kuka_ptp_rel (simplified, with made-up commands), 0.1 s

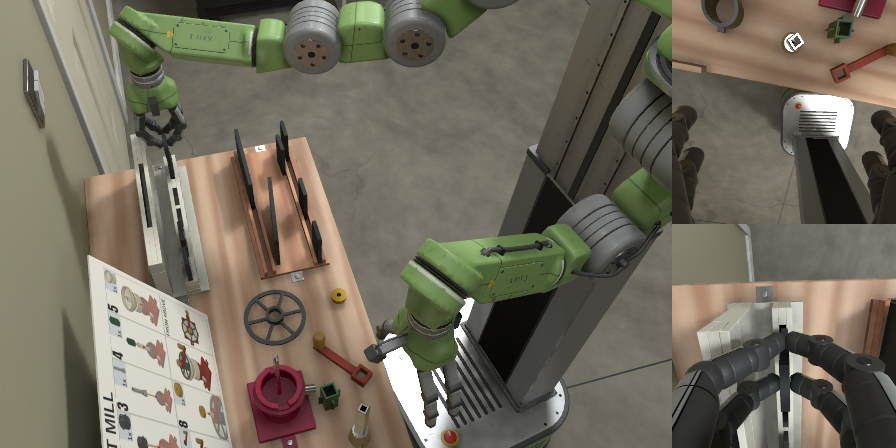R joints 29 39 28 28 141 116 -57, 592 -477 998, 0 0 -100, -99 17 0, 0, tips 18 -5 146, 18 8 146, -18 11 146, -18 -10 146. L joints 3 -44 95 67 72 -162 159, 405 216 1085, 0 0 -100, 0 -100 0, 126, tips 18 74 147, 18 -74 147, -18 -74 147, -18 74 147. Torso joints 841. Base. Camera 711 542 2009, -27 -53 -80, -90 43 2

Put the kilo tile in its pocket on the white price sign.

R: PTP_REL {A1 0.15, A2 -0.40, A3 -0.08, A4 0.43, A5 0.57, A6 -0.48, A7 0.13}
L: PTP_REL {A1 0.00, A2 -0.07, A3 0.03, A4 0.06, A5 0.00, A6 0.00, A7 0.00}
